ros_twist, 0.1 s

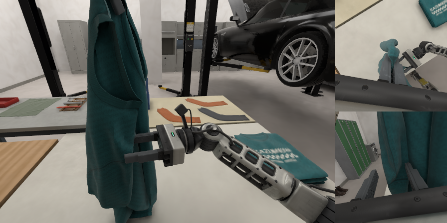R 425 71 1146, -18 98 0, 98 18 0, 56. L 503 80 1443, 39 -23 -89, -65 -75 -9, 3. Base. Head -3 26. Camera 132 -5 1386, 90 -5 -44, -5 -100 0

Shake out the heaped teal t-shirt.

right_twist: {linear: {x: -0.005, y: 0.009, z: 0.000}, angular: {x: 0.00, y: 0.00, z: 0.00}}
right_gripper: {position: 0.056}
left_twist: {linear: {x: 0.000, y: 0.000, z: 0.000}, angular: {x: 0.00, y: 0.00, z: 0.00}}
left_gripper: {position: 0.000}
cmd_vel: {linear: {x: 0.000, y: 0.000}, angular: {z: 0.00}}
head: {pan: 0.00, tilt: 0.00}
